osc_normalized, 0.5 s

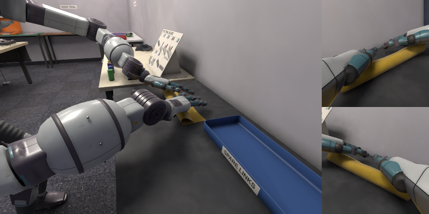R 814 -204 780, 19 43 -88, 92 24 32, 35, tips 72 128 92, 38 178 119, 5 188 127. L 810 -68 778, 21 -41 -89, -93 19 -31, 34, tips 73 -128 92, 37 -177 120, 4 -187 129. Base. Camera 622 -754 1157, 19 85 -48, 98 -22 -1

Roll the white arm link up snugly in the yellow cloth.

[-0.410, -0.011, 0.161, -0.003, -0.002, -0.004, 0.41, 0.000, 0.000, 0.000, 0.000, 0.000, 0.000, 0.000, 0.000, 0.000, -0.391, -0.006, 0.163, 0.000, 0.000, 0.000, 0.42, 0.000, 0.000, 0.000, 0.000, 0.000, 0.000, 0.005, -0.006, -0.013, 0.000, 0.000, 0.000]
